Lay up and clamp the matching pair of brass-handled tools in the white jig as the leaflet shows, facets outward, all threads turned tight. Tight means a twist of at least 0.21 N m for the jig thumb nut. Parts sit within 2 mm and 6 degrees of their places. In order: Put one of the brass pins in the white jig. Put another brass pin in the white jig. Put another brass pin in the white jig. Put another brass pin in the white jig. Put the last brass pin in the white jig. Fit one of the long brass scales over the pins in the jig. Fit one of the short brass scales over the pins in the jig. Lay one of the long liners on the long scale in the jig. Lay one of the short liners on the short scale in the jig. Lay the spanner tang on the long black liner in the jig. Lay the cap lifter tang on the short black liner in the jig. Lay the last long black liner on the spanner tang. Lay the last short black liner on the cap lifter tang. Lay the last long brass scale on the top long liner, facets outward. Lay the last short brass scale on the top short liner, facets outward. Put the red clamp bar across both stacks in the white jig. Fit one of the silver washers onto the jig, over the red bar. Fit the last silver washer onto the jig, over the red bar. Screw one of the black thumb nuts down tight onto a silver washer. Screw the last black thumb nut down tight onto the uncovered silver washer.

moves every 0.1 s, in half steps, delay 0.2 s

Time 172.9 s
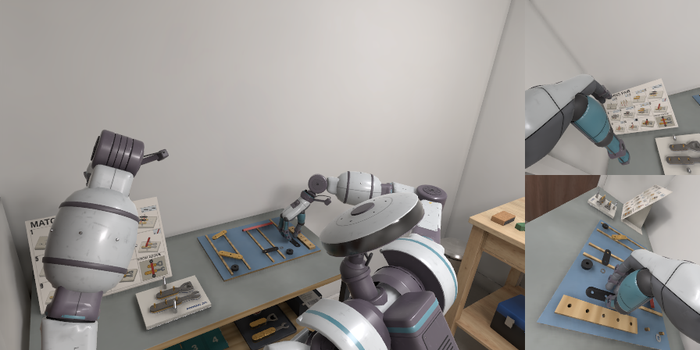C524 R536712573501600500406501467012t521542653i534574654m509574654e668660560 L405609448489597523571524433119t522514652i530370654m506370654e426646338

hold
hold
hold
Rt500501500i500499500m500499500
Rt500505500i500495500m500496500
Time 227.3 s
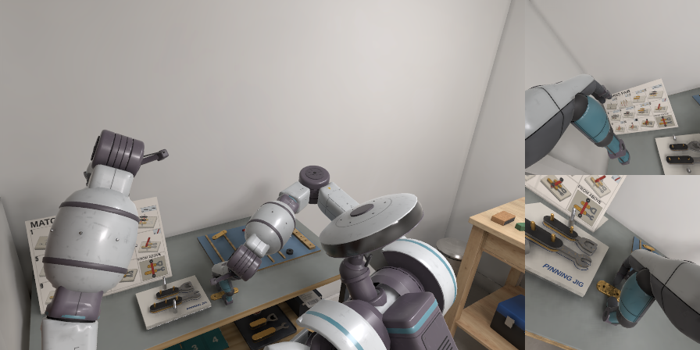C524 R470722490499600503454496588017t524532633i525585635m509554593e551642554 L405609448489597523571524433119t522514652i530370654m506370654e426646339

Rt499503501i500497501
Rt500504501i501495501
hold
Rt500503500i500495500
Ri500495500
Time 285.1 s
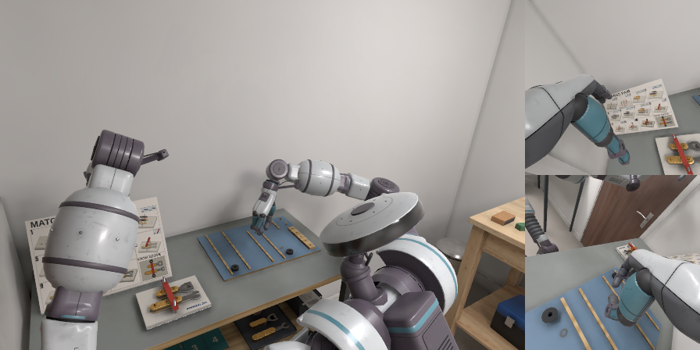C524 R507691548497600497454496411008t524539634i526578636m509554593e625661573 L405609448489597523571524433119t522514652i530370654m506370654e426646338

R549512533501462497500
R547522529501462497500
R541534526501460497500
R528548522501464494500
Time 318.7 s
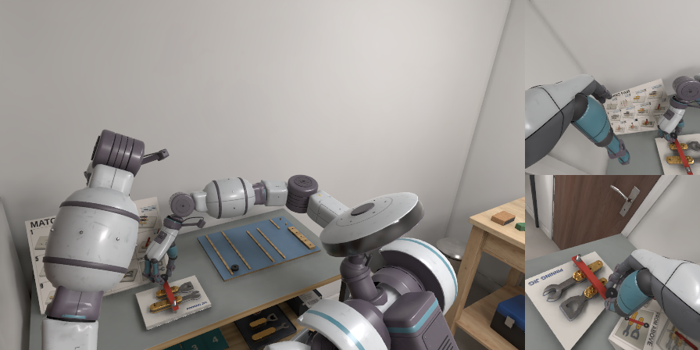C524 R420702490501600501428501431019t521537653i534577654m508576653e542645548 L405609448489597523571524433119t522514652i530370654m506370654e426646338

R497496499499566503500e519398478
R497498499499564503500
R497498499501562502500e499398451
R497498499501562502500e494426457
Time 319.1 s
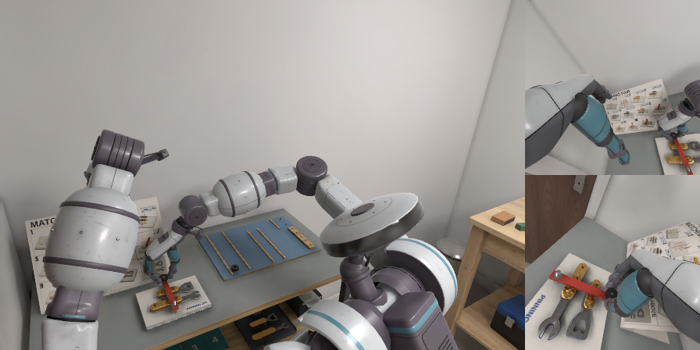C524 R420702490500600500404500474019t521537653i534576654m508575653e546625545 L405609448489597523571524433119t522514652i530370654m506370654e426646338

R497498499501564502500e487474475
R497500502500572500500e475518490
R497500502502582499500e462548496
R497498502502590499500e448532474
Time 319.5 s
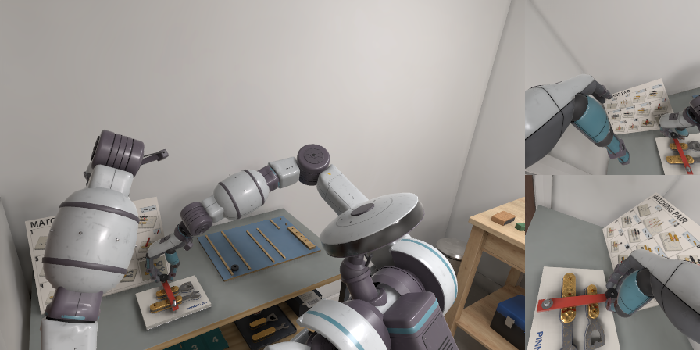C524 R420702490500600499402500521019t520537653i534576654m508576654e544618540 L405609448489597523571524433119t522514652i530370654m506370654e426646338

R497500502503598501500
R498500501504602500500t504517495e429510436
R497498502503604498500e421534436
R497500502502604499500e416578447
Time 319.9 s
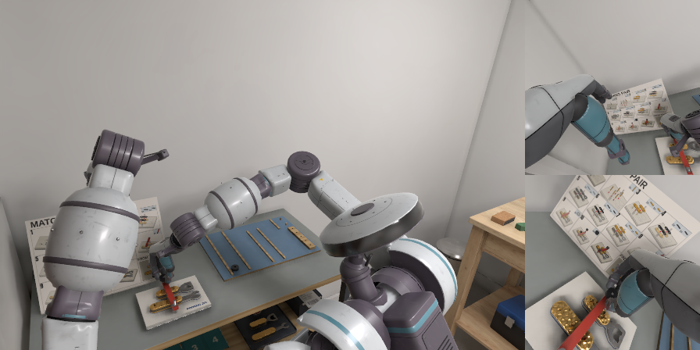C524 R420702490499600499437500578019t520537653i534576654m508576654e533622532 L405609448489597523571524433119t522514652i530370654m506370654e426646338

R499500503503604498500e416598447
R499500503502594496500
R501500502502576496500
R501500502502550496500
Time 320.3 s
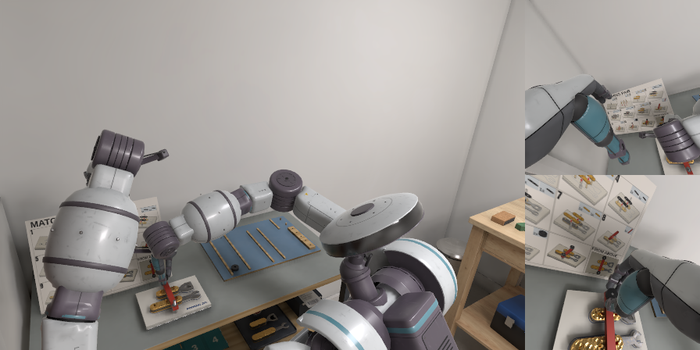C524 R420702490499600499505501600019t520536653i533576654m508575653e517638522 L405609448489597523571524433119t522514652i530370654m506370654e426646338

R501500502501524497500
R501500502501508497500
hold
hold
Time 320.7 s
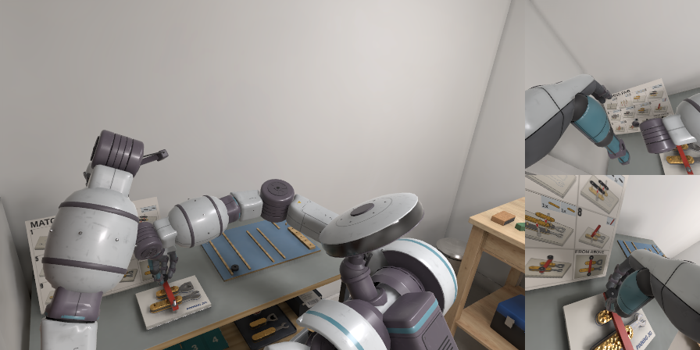C524 R420702490499600500527500596019t520537653i533576654m508576653e513641517 L405609448489597523571524433119t522514652i530370654m506370654e426646338

Rt503509498i499496499m500498499
R500500504t500501500i500499500m500499500
R500500504499498498500t500499500i500501500m500501500
R501500502499496498500
R501500502502488499500t501500500i500502500m500502500
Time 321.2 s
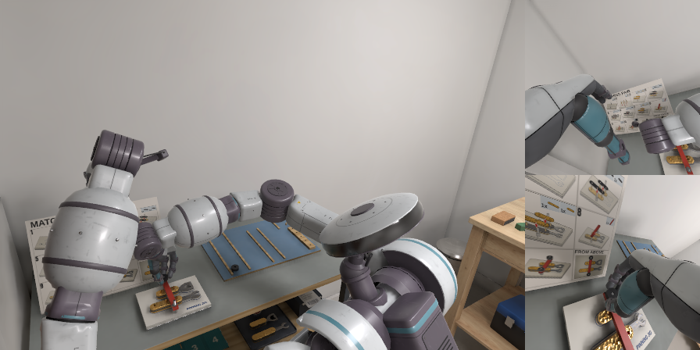C524 R420702490499600500527500596021t519535653i534576655m508576654e513641517 L405609448489597523571524433119t522514652i530370654m506370654e426646338

R501500502502474499500m500502500
R501500502499450498500t500497500i500505500m500505500e529478534
R499500503499428498500t501495499i500507500m500507500
R501500502500410500500i500506500m501506501
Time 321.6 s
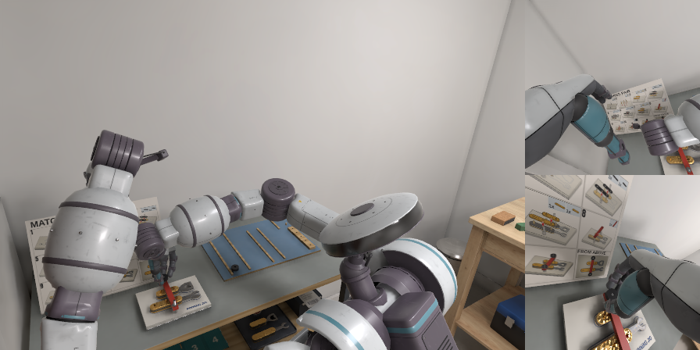C524 R420702490500600501513499599025t520533653i534578655m508578654e516639521 L405609448489597523571524433119t522514652i530370654m506370654e426646338

R500500500500398500500t501497500e569492579
R501498502500392500500t501500500
R501498502497392499500t500502501i500501500m500501500e579512583
R500500500497394499500
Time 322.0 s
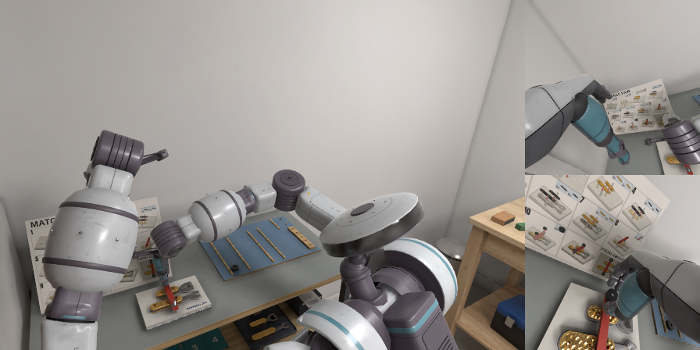C524 R419702490500600501449499586037t521528653i534585655m509585654e530637536 L405609448489597523571524433119t522514652i530370654m506370654e426646339

R500498500498396501500e570526565
R502502499498406501500e556524550
R500498500497418499500e542496528 Le500498500
R498498501496424500500e528494518
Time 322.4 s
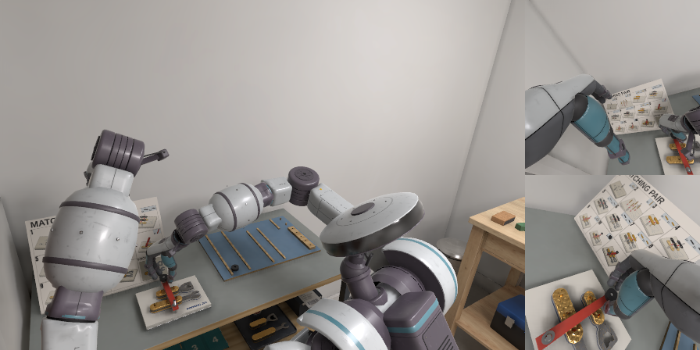C524 R420702490501600502404500527035t521530654i534586655m509586654e543641548 L405609448489597523571524433119t522514652i530370654m506370654e426646338

R497498499496428500500
R498502501497430499500
R499502503499430498500e491568508
R498502501499426498500
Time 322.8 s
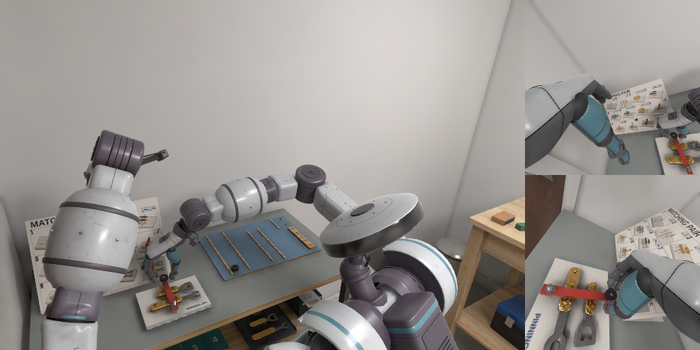C524 R419702490500600501404500473035t521530654i534586655m509586654e546645551 L405609448489597523571524433119t522514652i530370654m506370654e426646338

R499502498497424499500
R501504497499422498500e455562474
R499502498499414498500
R499500498499408498500e423534440
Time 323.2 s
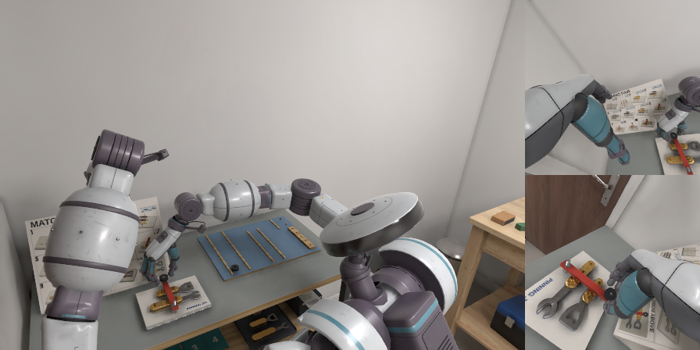C524 R419702490499600501431500428035t521530654i534586655m509586654e540659549 L405609448489597523571524433119t522514652i530370654m506370654e426646338

R501504497500402496500
R501500497501396497500e405500404
R501500494501408497500e416478406
R501498494501430497500e439460423
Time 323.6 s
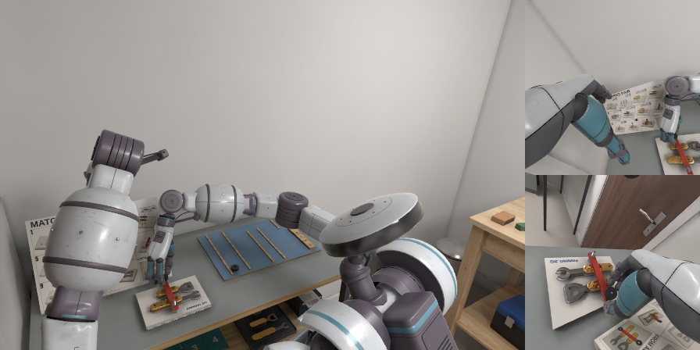C524 R419702490499600500491500400035t521530654i534586655m509586654e523664535 L405609448489597523571524433119t522514652i530370654m506370654e426646338

R501498497501458497500
hold
R501500502
R500500500502500499500
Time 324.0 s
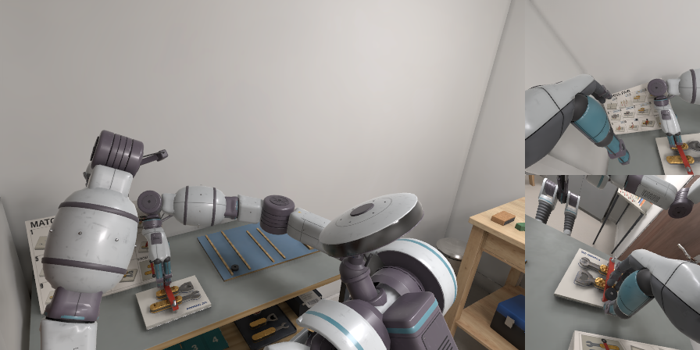C524 R419702489499600499534499406035t521530654i534586655m509586654e515659524 L405609448489597523571524433119t522514652i530370654m506370654e426646338

Rt500502500i500499500m500499500
Rt500506500i500496500m500496500
Ri500495500m500495500
Rt500505500i500495500m500495500
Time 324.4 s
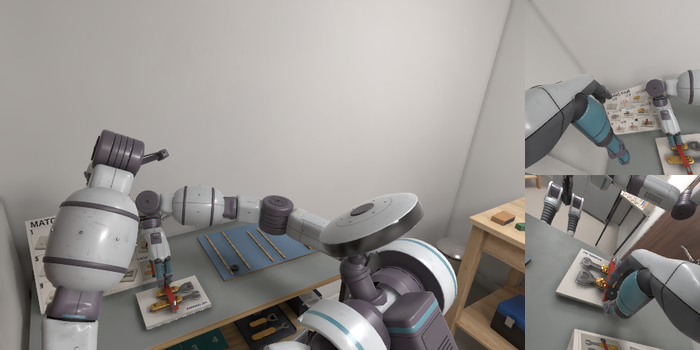C524 R419702490500600500534500406034t521532654i534585655m509585654e515659524 L405609448489597523571524433119t522514652i530370654m506370654e426646338

R501502502500502500500t500500499i500495500m500495500
R500502500500506500500i500495500m500495500e504494507
R500500500500508500500i500500499m500495500
R500500500500522500500t500499500i500501500m500495500
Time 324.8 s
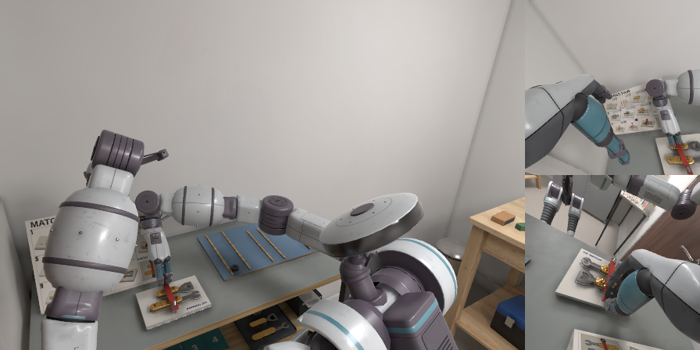C524 R419702490500600500533500406024t521535653i534580655m509578654e515658524 L405609448489597523571524433119t522514652i530370654m506370654e426646338

R500500500500540500500t501502500i500497500m500499500
R500500504500566500500t501509498i499494499m500498498e562498572
R500500504499588503500t502516496i499491498m500495497
R502498503499598503500t503517496i499491498m499493497e589476588
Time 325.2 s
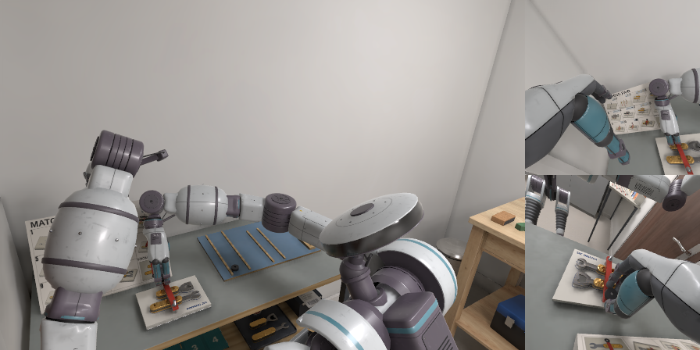C524 R419702489500600501512501401023t521534653i534578655m509575655e522658533 L405609448489597523571524433119t522514652i530370654m506370654e426646338

R501498502498598504500t503516496i498490497
R502498499498592504500i498490497m499492497e579444556
R502496499498584504500m500493497
R502496499498576504500e549416516
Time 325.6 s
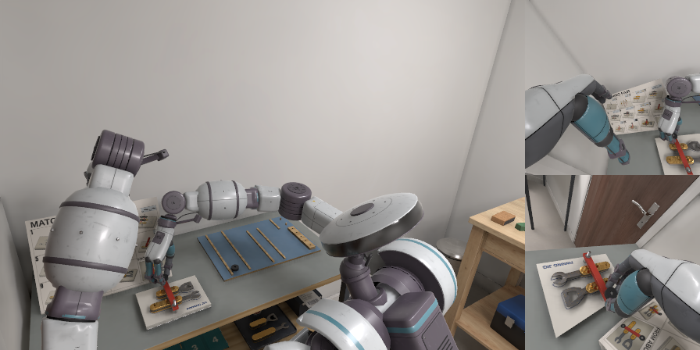C524 R419702490501600501446502416019t520537653i534577655m508575654e538650547 L405609448489597523571524433119t522514652i530370654m506370654e426646338

R502496499498572504500
R501496497499568503500e521398482
R501496497499566503500
R501496497499566503500
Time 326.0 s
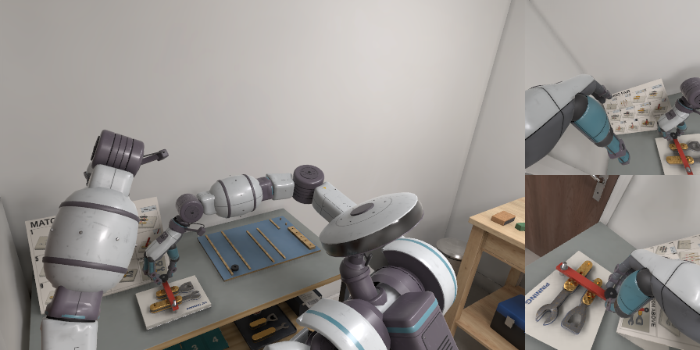C524 R419702490501600500410501457019t520536653i534577655m509574654e546632548 L405609448489597523571524433119t522514652i530370654m506370654e426646338

R501496497501566502500e495432463
R499498498501566502500e486478478
R498498497501574502500e475526495
R499498498500586500500e458538486
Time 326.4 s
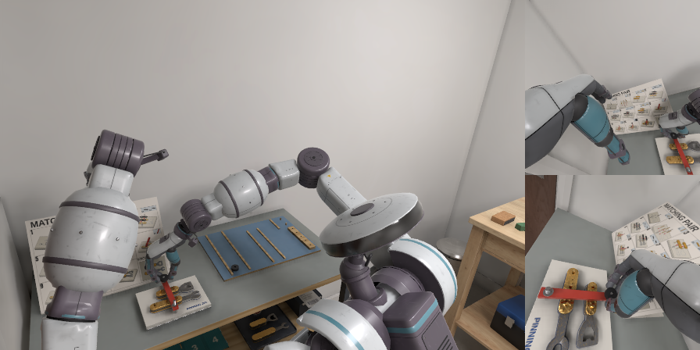C524 R420703491500600500400500509019t520536653i534577655m509574654e545619541 L405609448489597523571524433119t522514652i530370654m506370654e426646338

R497498499500594500500
R498498497503600501500
R496498498504602500500e427504430
R496498498504602500500e420528430
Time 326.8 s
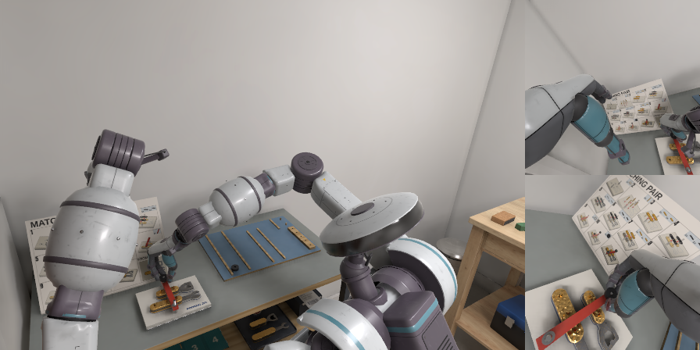C524 R420703491500600498421501561019t520536653i534576655m509574654e535623535 L405609448489597523571524433119t522514652i530370654m506370654e426646338

R496498498502602499500e418570443
R497498499502604499500t505517496m500495498e421582444
R497500499502592499500
R497498499503572498500
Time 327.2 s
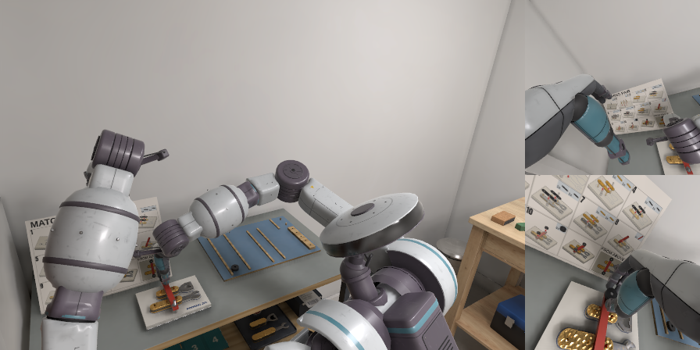C524 R420703490500600498483502599019t519536653i534576655m509574654e520635524 L405609448489597523571524433119t522514652i530370654m506370654e426646338

R497498499503544498500
hold
R497498502502504499500t506517495m499494497
hold
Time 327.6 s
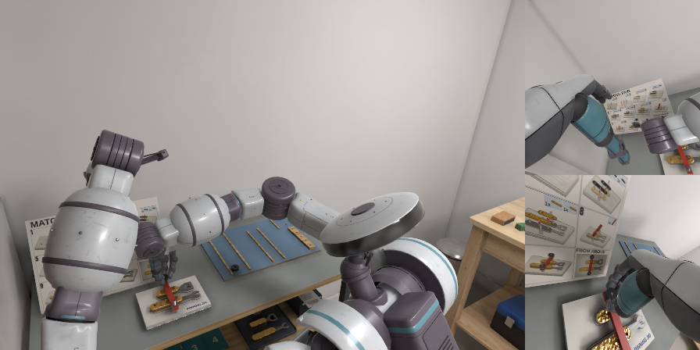C524 R420702490500600500527500596019t519536653i534576655m509575654e514639517 L405609448489597523571524433119t522514652i530370654m506370654e426645338

Rt506516496m500494498
Rt503508498i499496499m500497499
Rt499500500i500499500m501500500
Rt500499500i500501500m500501500
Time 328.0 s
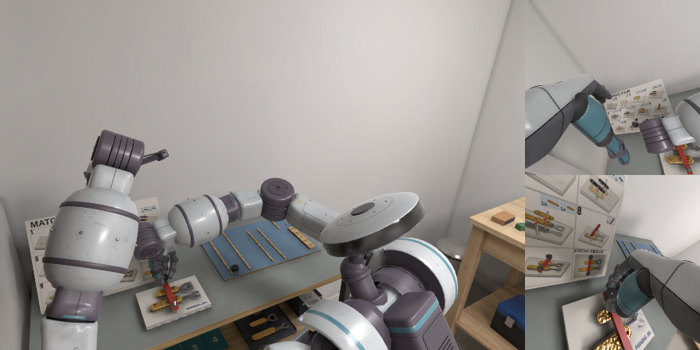C524 R420702490500600500527500596020t519536653i534577655m509575654e513639516 L405609448489597523571524433119t522514652i530370654m506370654e426645338

Rm500501500
R498500501500492500500t501500500i500501500m500501500
R498500501500480500500t501500500i500502500m500502500
R498500501500460500500t501496500i500506500m500506500
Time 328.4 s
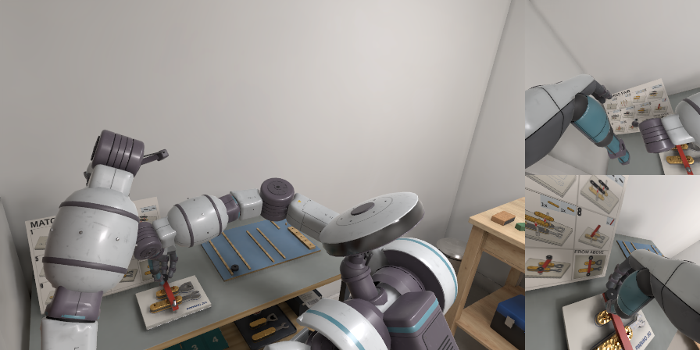C524 R420702490500600500525500597023t518533653i534578655m509576654e514639517 L405609448489597523571524433119t522514652i530370654m506370654e426645338

R499500503500438500500t503493500i500507500m500511500e539480546
R501500502500416500500t502495500m500507500e553492568
R501498502498402501500t502499500i500503500
R501498502498394501500t501502500e576522594
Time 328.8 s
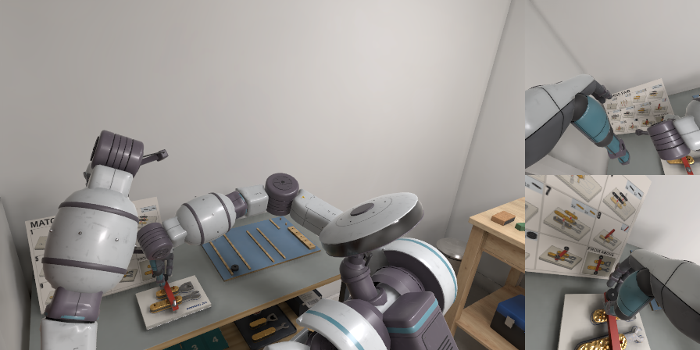C524 R420703490501600501483499599037t521528653i534585655m509586654e520637525 L405609448489597523571524433119t522514652i530370654m506370654e426646338

R501500502498392501500
R500500500498394501500e575534580
R498498501498398501500
R500500500497404502500e560536557
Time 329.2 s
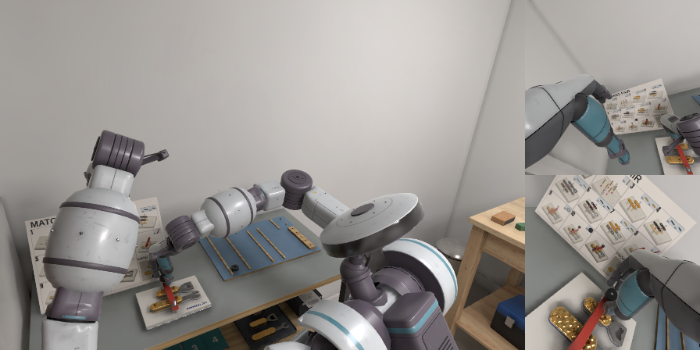C524 R420702490501600501419500559036t521530653i534586655m509586654e535642542 L405609448489597523571524433119t522514652i530370654m506370654e426646338

R500500500497412502500
R500498500497418502500
R498502501497420499500
R497500502497424499500
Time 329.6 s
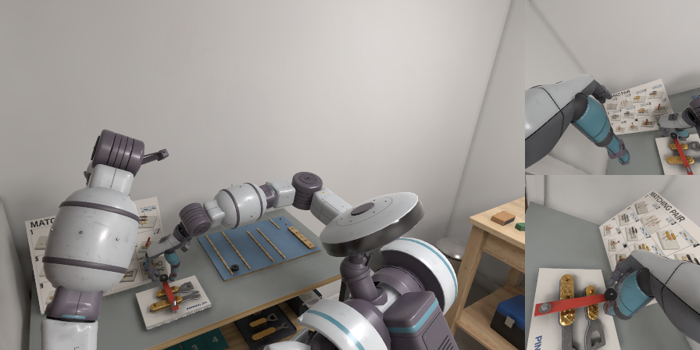C524 R420702490500600501400500497036t521530653i534586655m509586654e544649551 L405609448489597523571524433119t522514652i530370654m506370654e426646338

R498500501497426499500
R500502500497424499500e480544491
R499502498499424498500e468534480
R499500498499422498500
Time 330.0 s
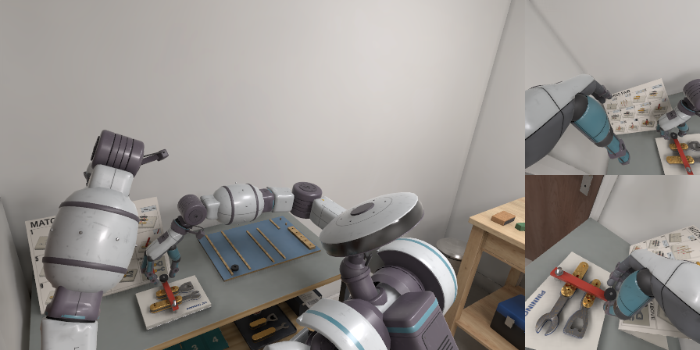C524 R419702490500600501417500445036t521530653i534586655m509586654e543660552 L405609448489597523571524433119t522514652i530370654m506370654e426646338

R498500497499416498500e443536456
R499504498499410498500
R501500497501404497500
R501502497500400496500e410490408
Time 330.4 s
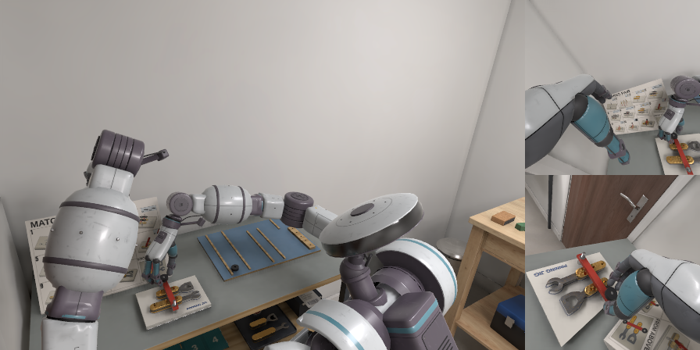C524 R419702490499600500463500407036t521530653i534586655m509586654e532667544 L405609448489597523571524433119t522514652i530370654m506370654e426646338

R500500496500408496500e419458407
R500498496501426497500e437444419
R502496499503454498500
R503496501503480498500
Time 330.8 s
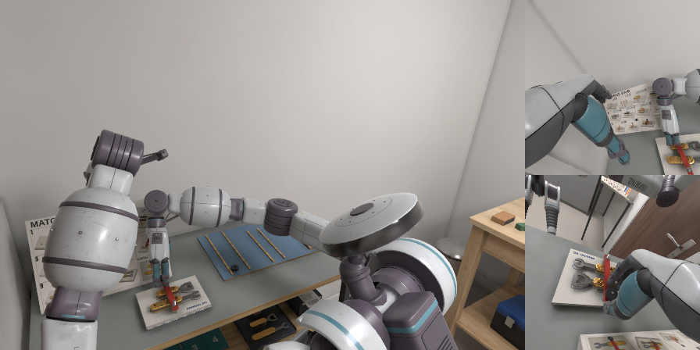C524 R419702489499600499526499403036t521530653i534586655m509586654e517662527 L405609448489597523571524433119t522514652i530370654m506370654e426646338

R501500502
hold
Ri500499500
Rt500503500i500495500m500496500e500488500
